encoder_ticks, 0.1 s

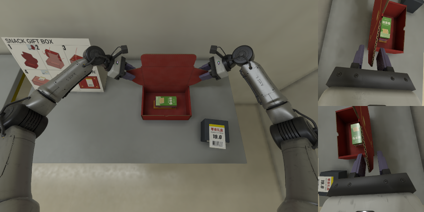R joints 49 37 -46 75 -80 77 -70, 598 -209 198, 0 74 -67, 100 0 0, 33. L joints 59 36 -66 78 -73 63 -64, 597 132 199, 0 -74 -67, -100 0 0, 35. Torso joints 429. Head 0 69. Camera 216 0 752, 36 0 -93, 0 -100 0
2607,2473,1526,2904,1137,2925,1257,33,2718,2459,1301,2935,1215,2766,1321,35,429,2049,2830

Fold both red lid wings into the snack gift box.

2607,2473,1526,2904,1137,2925,1257,0,2718,2459,1301,2936,1216,2767,1321,0,429,2047,2830
